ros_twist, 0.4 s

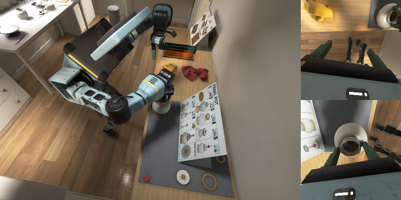R 529 -30 126, 1 0 -100, -87 -49 -1, 72. L 397 171 314, 0 0 -100, 0 -100 0, 110. Base. Camera 632 -564 853, -19 56 -81, 92 39 5

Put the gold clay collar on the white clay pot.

right_twist: {linear: {x: -0.003, y: -0.018, z: 0.052}, angular: {x: 0.00, y: 0.00, z: -0.04}}
right_gripper: {position: 0.072}
left_twist: {linear: {x: 0.000, y: 0.000, z: 0.000}, angular: {x: 0.00, y: 0.00, z: 0.00}}
left_gripper: {position: 0.110}
cmd_vel: {linear: {x: 0.000, y: 0.000}, angular: {z: 0.000}}
